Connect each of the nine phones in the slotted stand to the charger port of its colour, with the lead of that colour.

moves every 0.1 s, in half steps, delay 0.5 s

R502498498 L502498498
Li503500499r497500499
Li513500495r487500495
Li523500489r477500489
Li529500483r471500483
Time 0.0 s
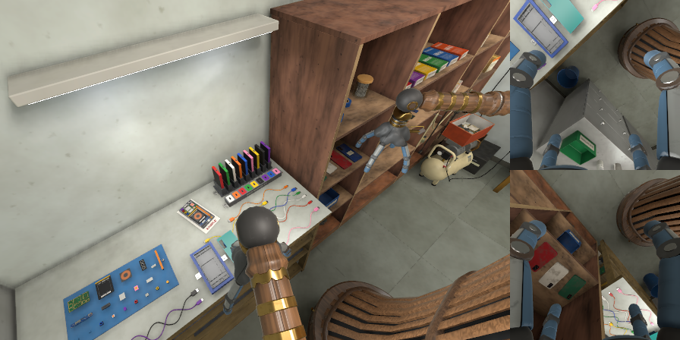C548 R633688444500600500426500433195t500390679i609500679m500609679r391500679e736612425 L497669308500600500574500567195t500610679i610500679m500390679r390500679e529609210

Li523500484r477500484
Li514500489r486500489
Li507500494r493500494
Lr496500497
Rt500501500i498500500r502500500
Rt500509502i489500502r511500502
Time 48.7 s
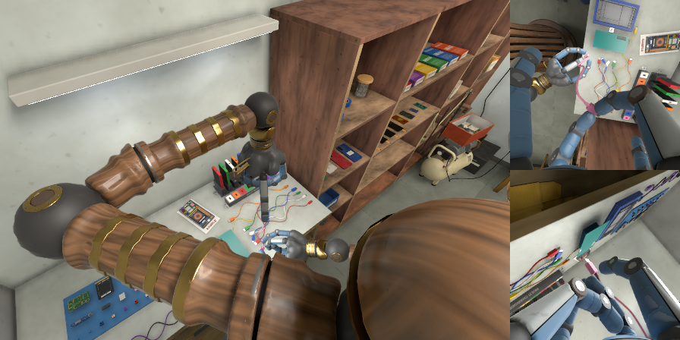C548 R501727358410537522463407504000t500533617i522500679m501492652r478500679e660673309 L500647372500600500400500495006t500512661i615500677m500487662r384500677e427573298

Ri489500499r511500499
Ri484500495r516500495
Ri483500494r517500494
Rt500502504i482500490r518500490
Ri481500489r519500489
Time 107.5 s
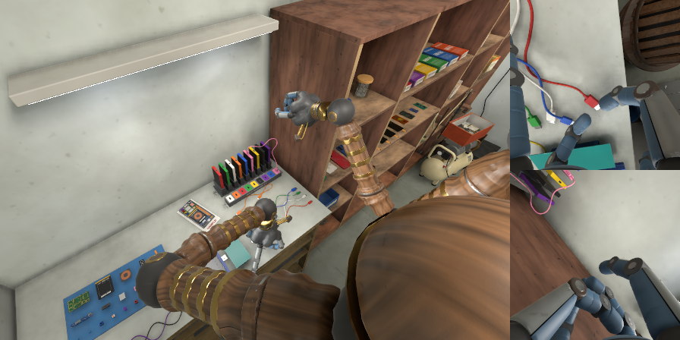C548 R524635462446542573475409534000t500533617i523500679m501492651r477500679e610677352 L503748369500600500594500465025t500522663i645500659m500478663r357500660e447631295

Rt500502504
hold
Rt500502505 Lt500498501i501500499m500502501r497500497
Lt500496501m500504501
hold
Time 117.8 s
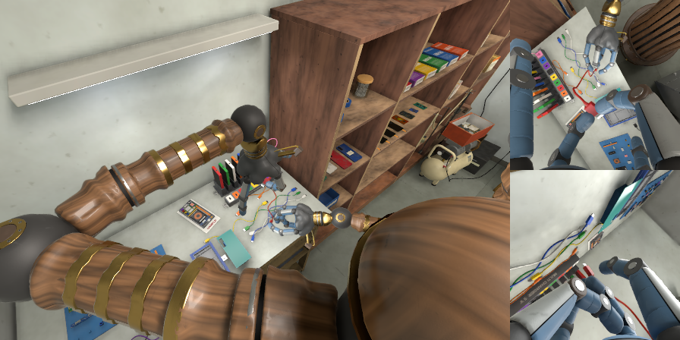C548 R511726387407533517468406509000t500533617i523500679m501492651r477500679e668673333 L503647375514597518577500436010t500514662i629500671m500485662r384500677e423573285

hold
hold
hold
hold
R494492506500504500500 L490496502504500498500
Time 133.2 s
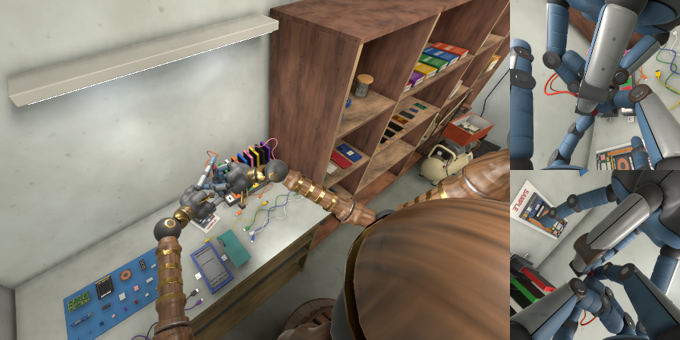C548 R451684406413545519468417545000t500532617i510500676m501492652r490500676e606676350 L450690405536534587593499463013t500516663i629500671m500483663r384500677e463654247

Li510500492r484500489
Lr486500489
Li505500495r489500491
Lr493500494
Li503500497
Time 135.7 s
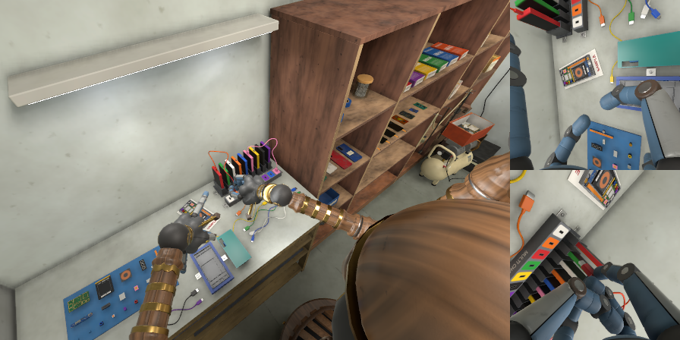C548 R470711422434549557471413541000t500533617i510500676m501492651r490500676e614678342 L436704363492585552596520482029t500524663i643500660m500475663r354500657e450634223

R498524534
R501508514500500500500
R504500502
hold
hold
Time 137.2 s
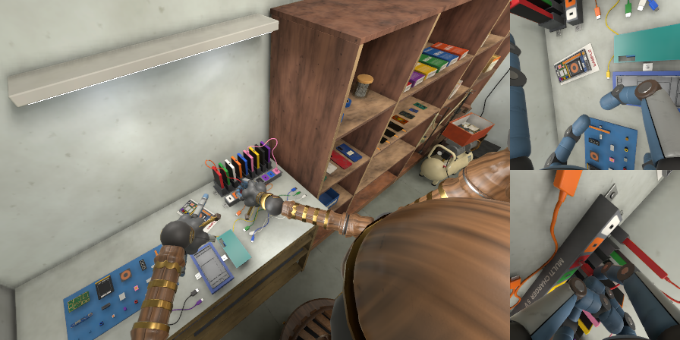C548 R475735440447546572479411541000t500533617i510500676m501492651r490500676e605676348 L435705362490587548596521482029t500524663i643500660m500475663r354500657e449634225

hold
R504510498
R506516498
R506518498
R506518498r516494490
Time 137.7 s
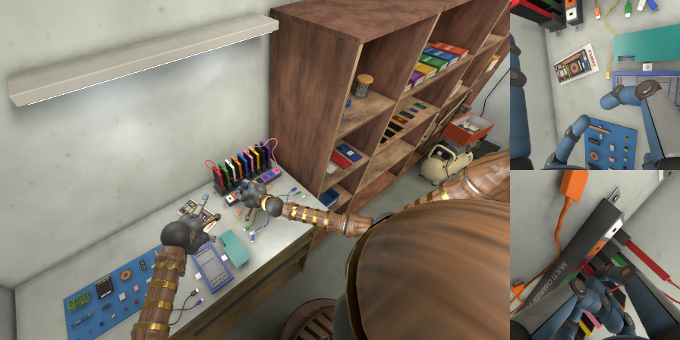C548 R476736440447545572480411541000t500532617i510503676m501492652r490504676e605676348 L435705362490587549596521482029t500524663i643500660m500475663r354500657e449634225

R506516498i483493489
hold
R504504500
R504498500
R504494500
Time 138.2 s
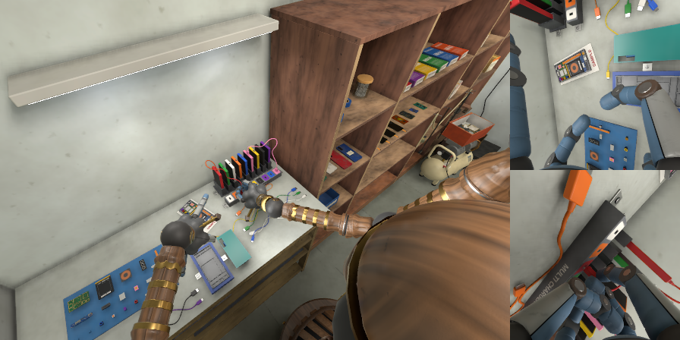C548 R476737440447545572480411541000t500533617i510506676m501492651r491507676e604676348 L435705362490587549596521482029t500524663i643500660m500475663r354500657e449634225

R504492500
R504494498
R504496498
hold
hold
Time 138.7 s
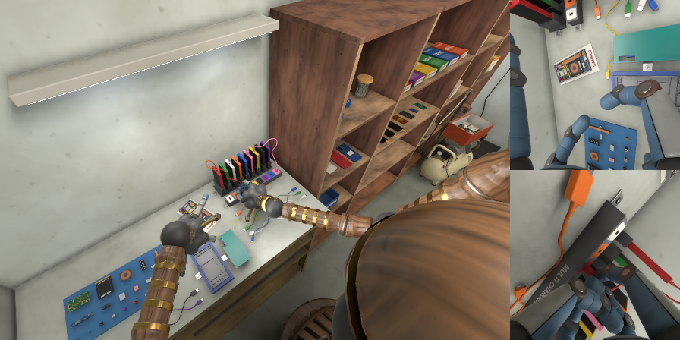C548 R476737440447545572480411541000t500533617i510503676m501492652r490503676e604676348 L435705362490587548596521482029t500524663i643500660m500475663r354500657e449634225

Ri511500501r489500501
hold
Rr489501501
Rt500502504i511500500r489500500
Ri505500501r495500501
Rt500502505i502500502r498499502
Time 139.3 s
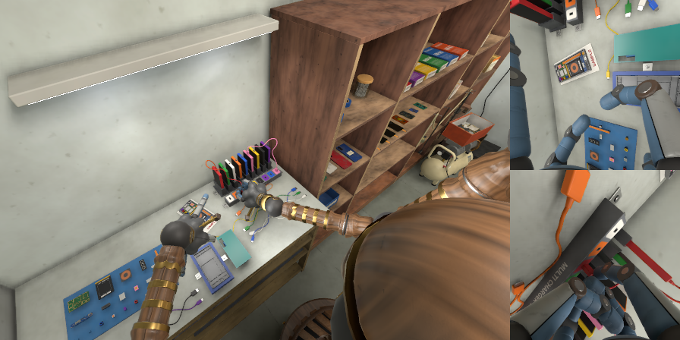C548 R476737440447546571479411541000t500533617i510500676m501492651r490500676e605676348 L435705362490587548596521482029t500524663i643500660m500475663r354500657e449634224

Ri499500502
hold
hold
R511490488 Lt500498500i503500497m500502500
R521480475 Lt500497498i502500498m500505497r501500502
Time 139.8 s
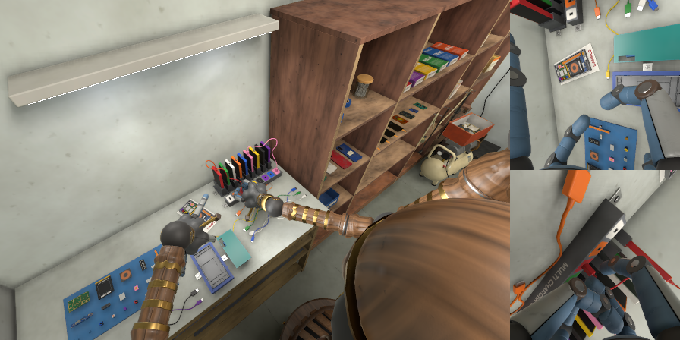C548 R476737440447546571479411541000t500533617i524500677m501492651r477501677e605676348 L435705362490587548596521482029t500524663i643500660m500475663r354500657e449634224

R534470461 Lt500498500i503500497m500502500r499500500
R540458460t500502504 Lt500496498i502500498m500506497r502500502
R539438474502500500500 Lt500492495i499500501m500512493r506500505
R534420492504500498500t500502505 Lt500501501i505500496m500499501r500500499
R532408505504498498500 Li505500496
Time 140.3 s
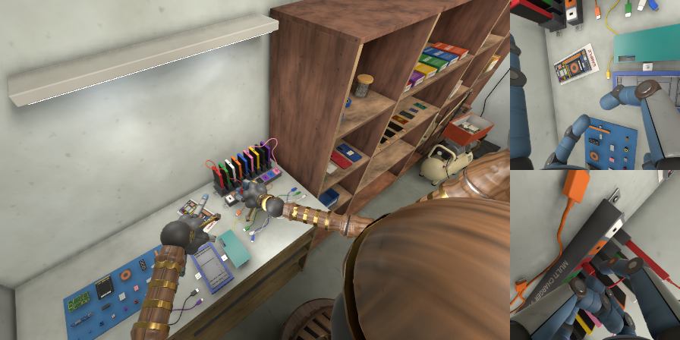C548 R477735438447546571479411542000t500532617i523500678m501492651r477500678e606676347 L435706362490587548596521482028t500523663i643500660m500476663r354500657e449634225

R531402513504498498500 Lr493500494
R531398517506498498500 Li502500498
R533398518 L506500500r497500497
R533398516504500500500 L524504505496498500500r496500497
R531396517506500498500 L546510510492498500500r497500497e495510530
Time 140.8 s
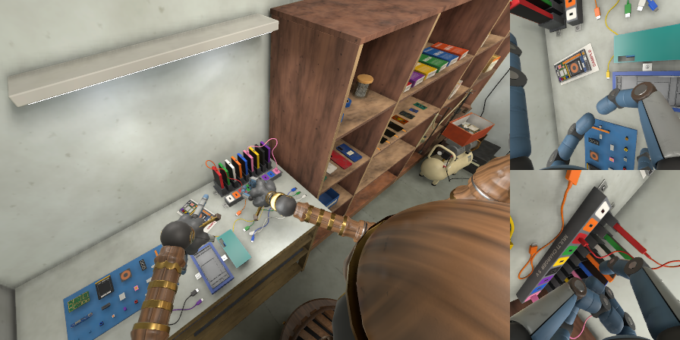C548 R486719432447545572478411540000t500533617i523500678m501492651r477500678e618679338 L436705362490587549596521482016t500519660i643500661m500484659r361500664e449634225

R533400522t500502504 L571518519488500499500
R537404526504498498500 L589526524484500497500
R543408534t500502505 L597530526482500497500r496500496e503528572
R548412540 L599528526482500497500r496500496e502526578
R552414542 L599528526482500497500e508528582
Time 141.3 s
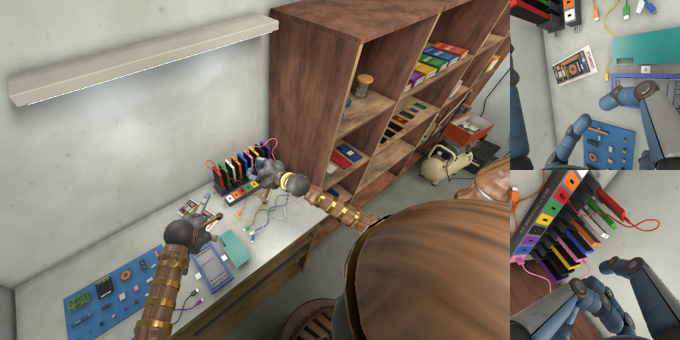C548 R494692436446544572476410537000t500532617i523500678m501492651r477500678e623680336 L439706363491588547596520482025t500522663i646500658m500478662r358500661e450634226

R552416542 L597530526480500497500e512530587
R552416544 L593536524480500495500r497500497e518528589
R552416546 L585544522478500495500e522526589
R552416544 L571558519474500495500r497500497e526524593
R550420542t500502504 L557570517472500495500e530520593
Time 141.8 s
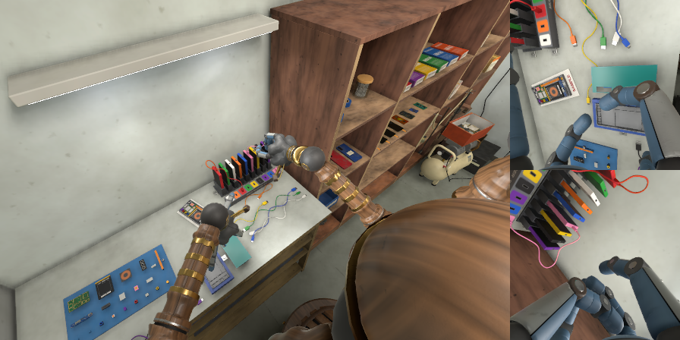C548 R505666445446543572474410534000t500533616i523500678m501492651r477500678e621680338 L463714370493594533597514479025t500522663i646500658m500478662r357500660e450641242

R541434534 L540564512476500495500e527514577
R531454523t500502505 L526548507482500497500r497500497
R518474511 L514524503
hold
Lr497500497
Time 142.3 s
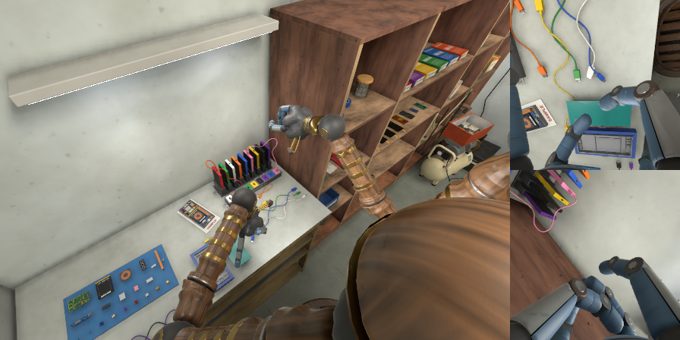C548 R519643457446543573475410534000t500533617i523500678m501492652r477500678e616678347 L485728375498599511597505477025t500522663i646500658m500478662r358500661e455649266

hold
L500500498500500500500r497500497
Lr497500497
R502502500t500502504 Lr497500497
Lr497500497
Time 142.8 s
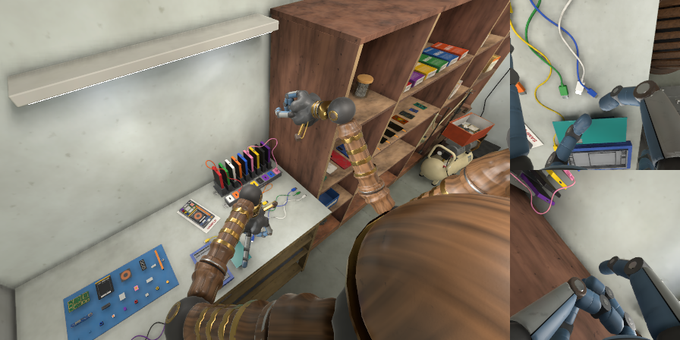C548 R524635462446543573475410534000t500533616i523500678m501492651r477500678e612677354 L490737377499600500597501477025t500522663i646500658m500478662r359500662e460651278

R502500498t500502505
hold
hold
L500514500500498500500t500499499m500501499r491500492
L498532502500496500500t500495497i496500504m500507496r493500494
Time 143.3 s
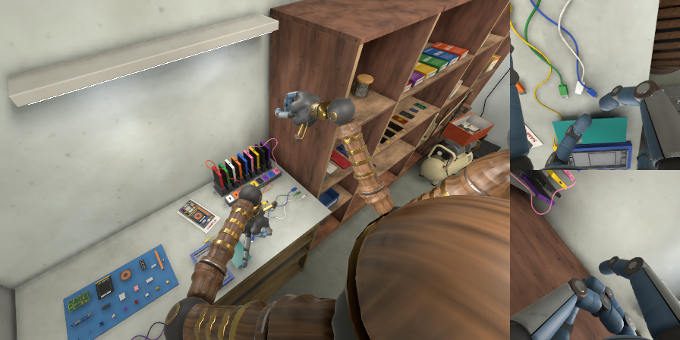C548 R524635462446543573475410534000t500533617i523500678m501492651r477500678e612677353 L489737377500600500597500477025t500522663i646500658m500478662r362500664e460651278

L498546502500494500500t500498499i499500500m500502499r492500493
L498550500500494500500t500495497i496500503m500507496r497500497e516510509
Rt500502504 L500546498t500502502i502500498m500497503r494500495e512508509
R502498498 L500534498t500502502r495500496e510506506
Rt500502505 L500524498r495500496
L500514498r497500497
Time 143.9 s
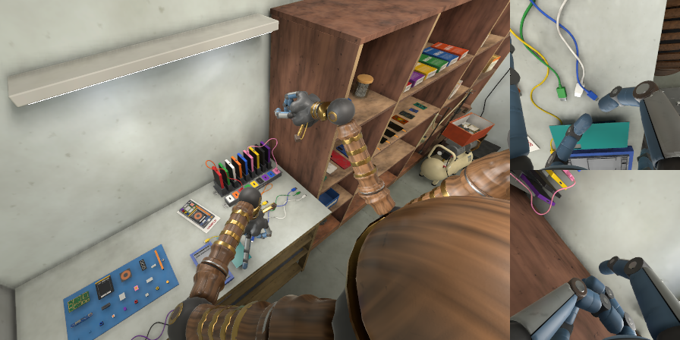C548 R524636462446543573475410534000t500532617i523500678m501492651r477500678e612677353 L489742377500600500598500479019t500520661i645500659m500481660r360500663e461652278

L502508498r498500498
hold
Lm501500501r496500496
hold
Lt500498501m501502501r497500497
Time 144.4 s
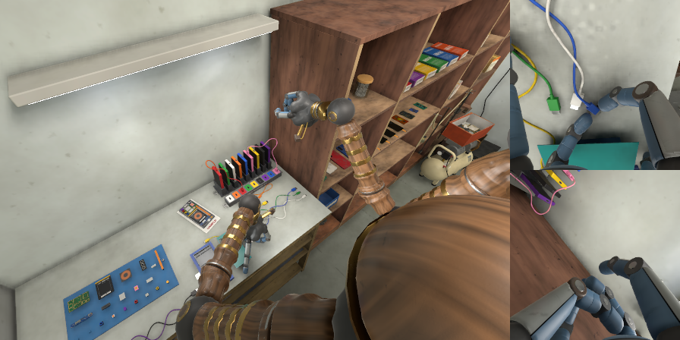C548 R524635462446543573475410534000t500533617i523500678m501492651r477500678e612676353 L488753377500600500598500481022t500521663i646500658m500479663r355500659e464655279

Rt500502504 Lt500496501m500504501
Lm500504501
Rt500502505 Lt500496501m500504501r497500497
Lt500496501m500504501
Lt500496501m500504501
Lt500498499m500504498r497500497
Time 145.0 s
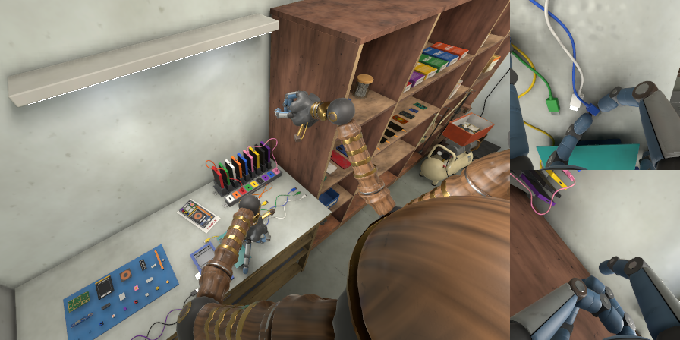C548 R524635462446543573475410534000t500533617i523500678m501492652r477500678e612676353 L488753377500600500598500481020t500520662i646500658m500480662r357500660e465655279

Lt500492494i494500505m500513491r500500499
Lt500486489i492500506m500521483r503500503
Lt500485488m500523481r506500505
Rt500502504 Lt500486489i492500506m500522482r507500506
Li492500506r509500507
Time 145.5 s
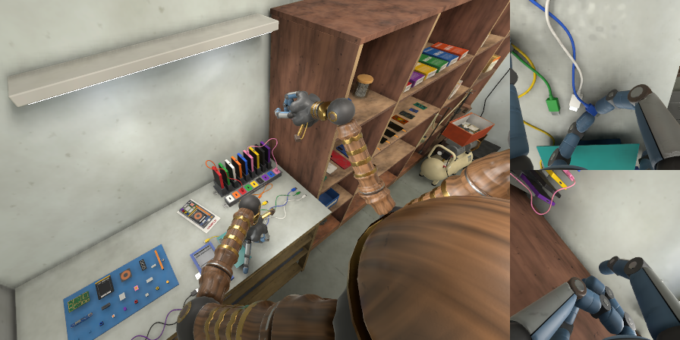C548 R524635462446543573475410534000t500533616i523500678m501492651r477500678e612676353 L488753377500600500598500481009t500514663i646500658m500485663r358500661e465655279

Rt500502505 Lt500487490m500520484
Lt500489492i492500506m500517488
Lt500488490i492500506m500516488
Lt500487490m500517487r506500504
hold
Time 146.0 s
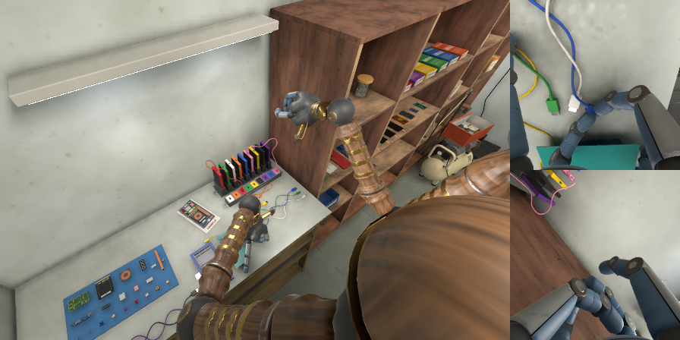C548 R524635462446543573475410534000t500533617i523500678m501492651r477500678e612676353 L488753377500600500598500481005t500512661i641500661m500487661r361500664e465655279

Lt500486488m500518485
Li492500506r508500505
Rt500502504 L502504498
L502492500500506500500
Rt500502505 L504478500500514500500
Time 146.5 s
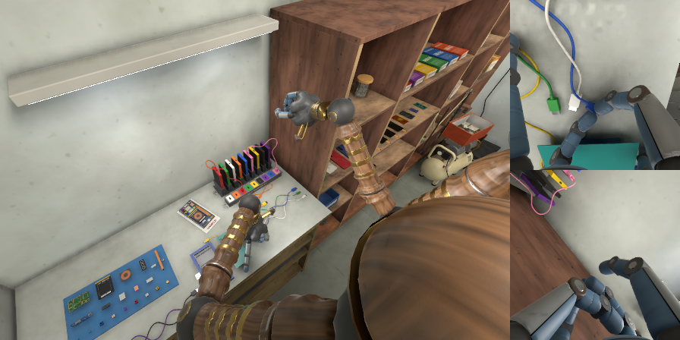C548 R524635462446543573475410534000t500533616i523500678m501492651r477500678e612676353 L489752377500600500598500481002t500512662i639500663m500490660r364500666e465655279

L504458502500524500500i492500505m500519485r508500505
L504442502500532500500i492500505r508500505e465466516
L506442502500542500500i492500505r508500504e459460520
L506450502498548500500i492500505e461458522
L504454502498552500500i493500504e465458524
L504456504500556500500r504500502e465454524
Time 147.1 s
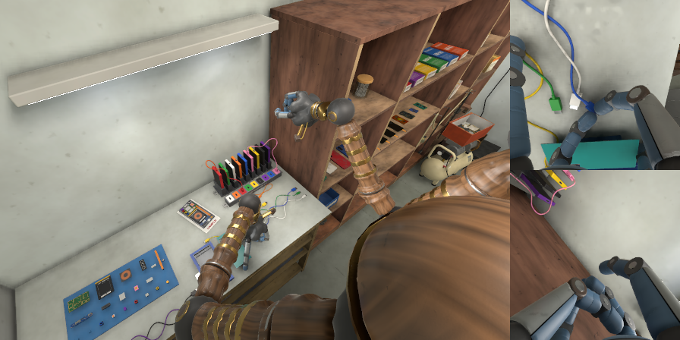C548 R523636462446543573475410534000t500533617i523500678m501492651r477500678e612677353 L489750377500600500597500476002t500512662i633500668m500490660r371500670e463654279

Rt500502504 L504458502500556498500e467454525
L504458500498556498500e469454525
Rt500502505 L504456502498556500500e471454527
L504456502500556500500e473452527
L504456502500556500500e475452525
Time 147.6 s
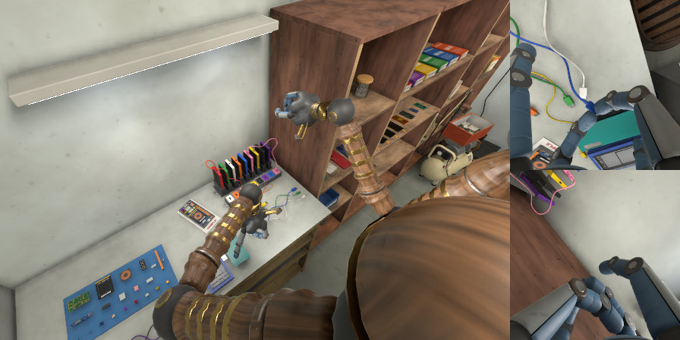C548 R524635462446543573475409534000t500532617i523500678m501492652r477500678e612677353 L490736378499600500579501439002t500512663i622500675m500491660r380500675e453644283

L504458502500556500500e477452525
L506458502498556500500e479452525
L504458502498556500500e479450525
L504456502500556500500e481450523
Rt500502504 L504456502500556500500e483452521
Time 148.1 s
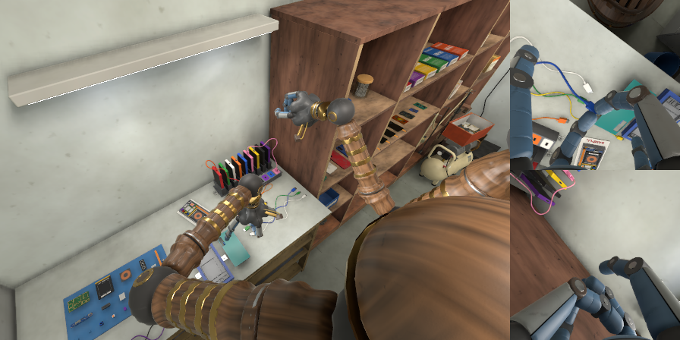C548 R524635462446543573475409534000t500533617i523500678m501492651r477500678e612677353 L490724379500600500536500407002t500512663i619500676m500491660r383500677e444631289

L504456502498556498500e485452521
Rt500502505 L504458502498556498500e487452521
L504458502500556500500e487452519
L506458502500556500500e489454520
L506456502500556500500e491454518
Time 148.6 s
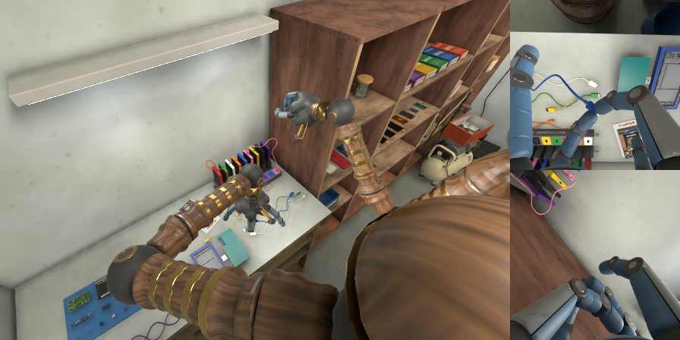C548 R524635462446543573475410534000t500533617i523500678m501492652r477500678e612677353 L491713380499600500482500402002t500512663i619500676m500491660r383500677e438617294

L504458502500552500500e493458516
L502476498500532500500e496474510
L502492498
Rt500502504e492498498
hold
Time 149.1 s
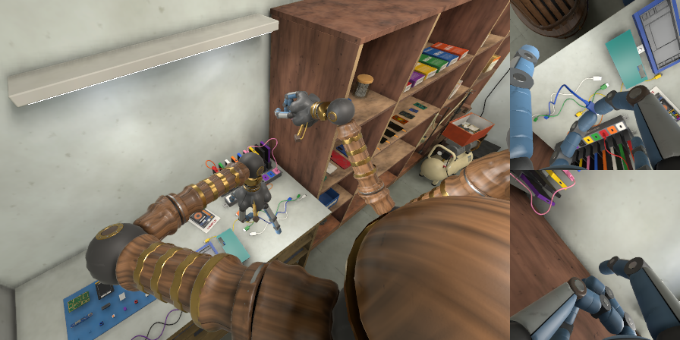C548 R524636462446543573475410534000t500533616i523500678m501492651r477500678e612677353 L492701381500600500433500425002t500512663i619500676m500491660r383500677e433603299

R502502494t500502505 L502496498500504500500
R505512480500498500500 L502480500500526500500
R504526460500494500500 L504462502500548500500
R505540438500490500500 L506456500500556500500
R507552424500488500500 L506456500500554500500
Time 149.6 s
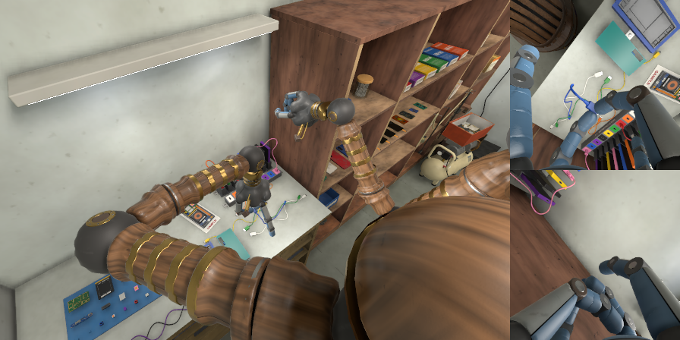C548 R524635462446543573475409534000t500533617i523500678m501492651r477500678e611677353 L492696381500600500417500444002t500512663i619500676m500491660r383500677e432597301

R506558418500488500500 L506458500500548500500e497456514
R506558416500488500500 L504456502500540500500e497456512
R506558418498486500500t500502504 L502456502498526500500e500468510
R506558418498486498500e569496443 L502458500498512500500
R504560418498486498500t500502505e571492445 L502462500
